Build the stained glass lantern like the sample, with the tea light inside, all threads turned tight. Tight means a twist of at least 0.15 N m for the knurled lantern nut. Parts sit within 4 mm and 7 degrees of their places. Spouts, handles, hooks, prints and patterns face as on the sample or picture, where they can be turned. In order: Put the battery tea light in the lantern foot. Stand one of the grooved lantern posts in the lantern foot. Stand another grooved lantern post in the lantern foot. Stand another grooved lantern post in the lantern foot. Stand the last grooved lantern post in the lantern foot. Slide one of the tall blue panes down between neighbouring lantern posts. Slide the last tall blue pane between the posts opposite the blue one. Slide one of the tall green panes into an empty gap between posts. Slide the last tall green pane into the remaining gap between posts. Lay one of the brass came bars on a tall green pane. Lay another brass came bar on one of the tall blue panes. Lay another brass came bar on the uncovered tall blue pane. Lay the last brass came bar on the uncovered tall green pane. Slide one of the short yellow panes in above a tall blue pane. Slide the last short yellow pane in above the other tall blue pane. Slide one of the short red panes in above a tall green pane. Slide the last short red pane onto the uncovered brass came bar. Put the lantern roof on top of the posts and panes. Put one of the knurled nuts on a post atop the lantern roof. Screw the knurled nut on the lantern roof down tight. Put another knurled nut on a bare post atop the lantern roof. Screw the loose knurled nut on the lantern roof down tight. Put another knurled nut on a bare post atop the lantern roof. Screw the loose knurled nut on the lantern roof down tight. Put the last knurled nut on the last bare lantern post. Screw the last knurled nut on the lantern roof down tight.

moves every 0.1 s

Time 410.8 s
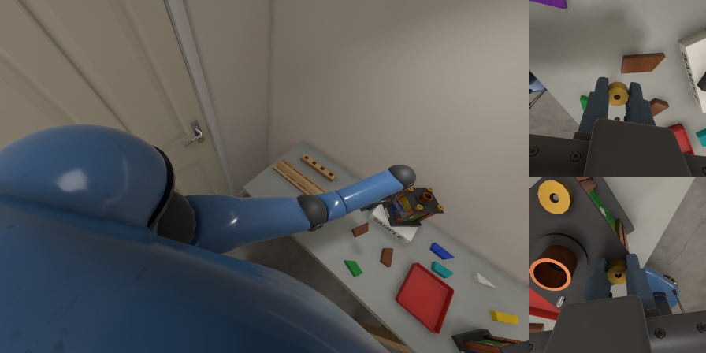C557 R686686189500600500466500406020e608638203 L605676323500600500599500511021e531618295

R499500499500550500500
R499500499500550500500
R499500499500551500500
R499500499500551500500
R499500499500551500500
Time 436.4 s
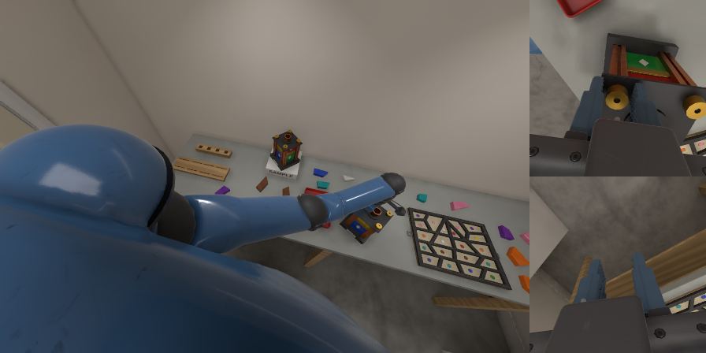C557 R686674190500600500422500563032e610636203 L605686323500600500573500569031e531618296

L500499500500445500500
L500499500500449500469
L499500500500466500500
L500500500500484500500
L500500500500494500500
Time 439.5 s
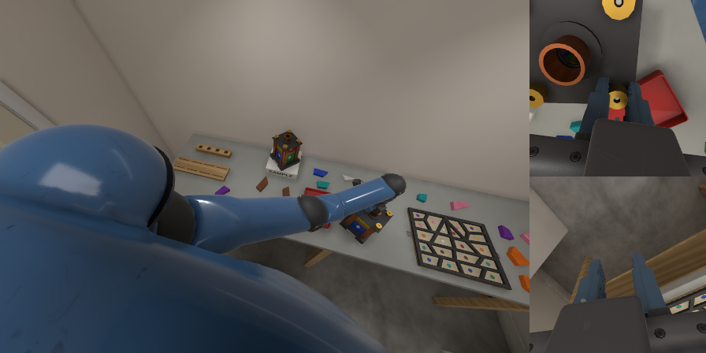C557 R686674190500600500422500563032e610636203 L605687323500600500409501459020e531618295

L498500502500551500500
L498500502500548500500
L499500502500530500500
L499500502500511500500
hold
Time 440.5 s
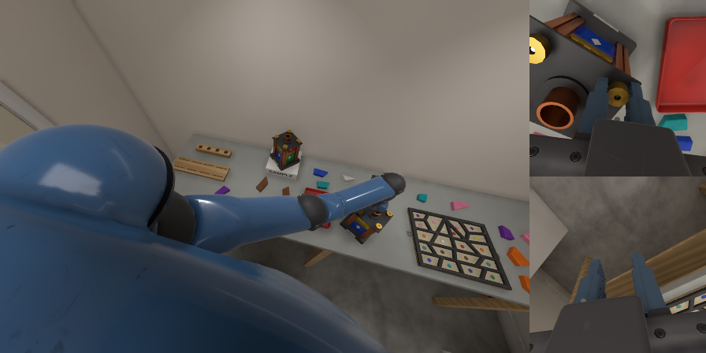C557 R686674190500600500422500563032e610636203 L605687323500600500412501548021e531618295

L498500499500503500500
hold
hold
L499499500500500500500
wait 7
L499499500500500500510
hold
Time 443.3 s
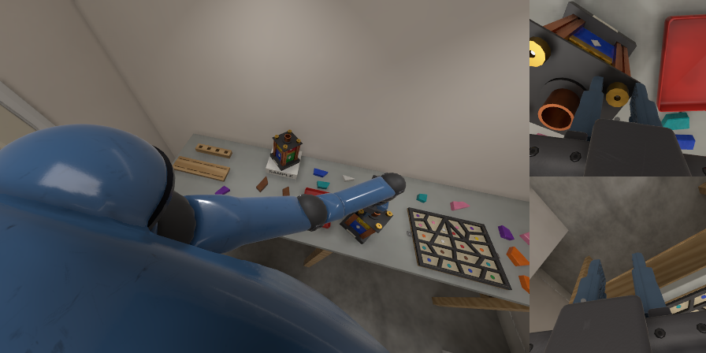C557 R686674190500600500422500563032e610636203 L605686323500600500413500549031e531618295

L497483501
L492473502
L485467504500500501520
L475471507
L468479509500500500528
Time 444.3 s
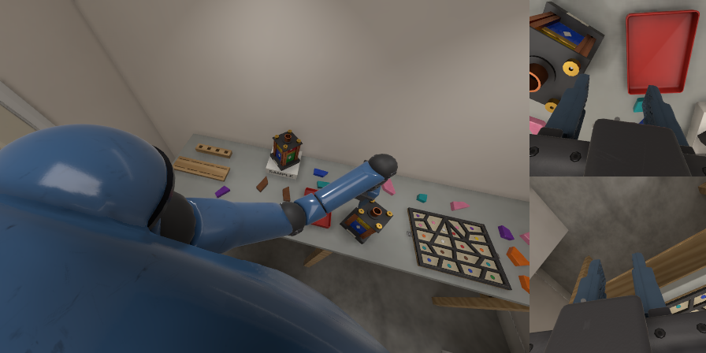C557 R686674190500600500422500563032e610636203 L590668328501600500413500549059e519631296

hold
hold
hold
hold
hold
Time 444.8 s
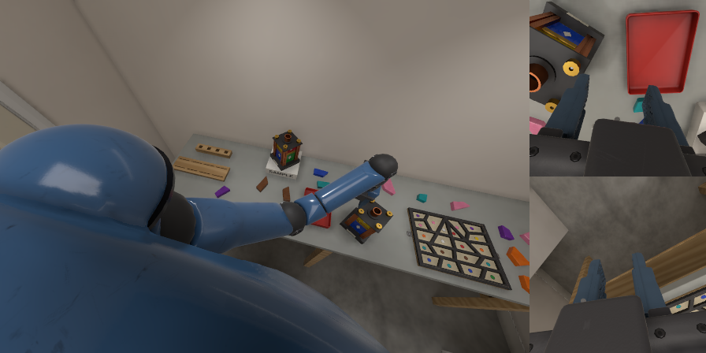C557 R686674190500600500422500563032e610636203 L590668328500600500413500549059e519631296

hold
hold
hold
hold
hold
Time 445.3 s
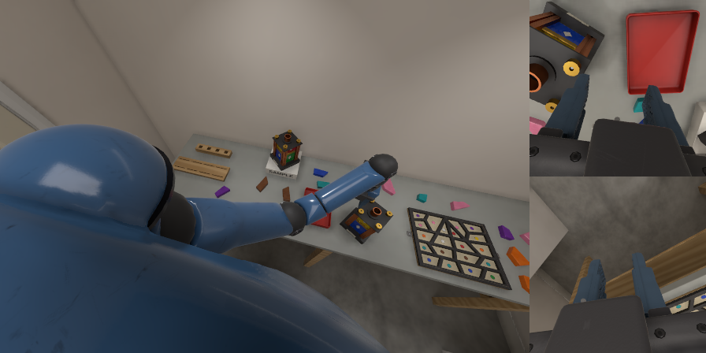C557 R686674190500600500422500563032e610636203 L590668328500600500413500549059e519631296

hold
hold
hold
hold
hold
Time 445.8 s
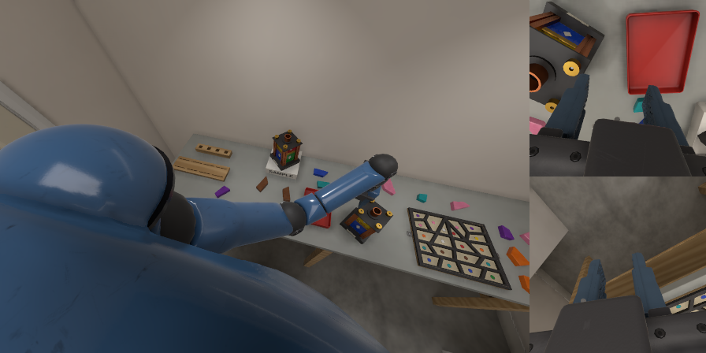C557 R686674190500600500422500563032e610636203 L590668328500600500413500549059e519631296

done
